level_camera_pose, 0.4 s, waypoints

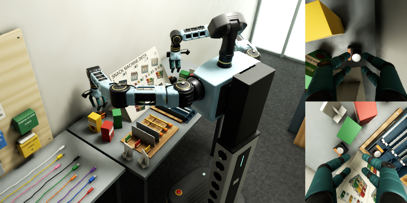R 146 1002 1574, 2 100 0, 13 0 -99, 26, tips 19 -21 131, 19 21 131, -19 21 131, -19 -21 131. L -299 1063 1278, 0 100 0, -69 0 72, 25, tips 19 21 131, 19 -21 131, -19 -21 131, -19 21 131. Base. Camera 1948, 0 63 78, 100 -1 0
R537750644502600500513500401026t500500500i500500500m500500500r500500500 L425766570500600500431500572025t500500500i500500500m500500500r500500500 B500500500

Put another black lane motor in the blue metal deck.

R536762659500600500489500401026 L425766569500600500431500572026
